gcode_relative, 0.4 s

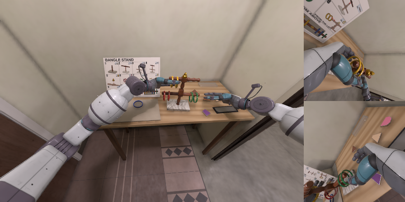R 756 -328 107, 24 95 -21, 79 -32 -52, 67, tips 21 14 154, 34 102 155, 9 102 154. L 762 -98 204, 2 -100 2, -82 -1 57, 80, tips 22 -8 153, 34 -108 155, 9 -108 155. Base. Camera 230 6 554, 72 5 -70, 7 -100 0

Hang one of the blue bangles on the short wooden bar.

T1 G91 G1 X0.0 Y0.0 Z0.0 A0.0 B0.0 C0.0 S67.8
T2 G91 G1 X0.0 Y33.9 Z1.1 A0.0 B0.0 C0.0 S87.0
T2 M100 (thumb) -0.1 2.1 0.0
T2 M100 (index) -1.0 -3.7 0.0
T2 M100 (middle) 0.1 -2.8 0.0
